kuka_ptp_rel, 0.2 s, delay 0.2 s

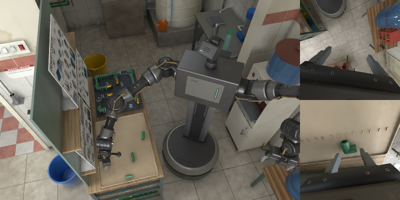R joints 78 36 -102 50 -64 -6 155, 641 -472 47, 14 -16 -98, 76 65 0, 60. L joints -20 133 23 115 -68 34 138, 419 446 399, 0 0 -100, 0 100 0, 110. Torso joints 818. Camera 1038 70 1549, -53 -25 -81, -38 92 -3

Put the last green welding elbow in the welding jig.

R: PTP_REL {A1 0.00, A2 -0.50, A3 -2.22, A4 -0.51, A5 1.51, A6 1.42, A7 0.76}
L: PTP_REL {A1 0.04, A2 0.02, A3 0.04, A4 0.09, A5 0.00, A6 0.00, A7 0.10}
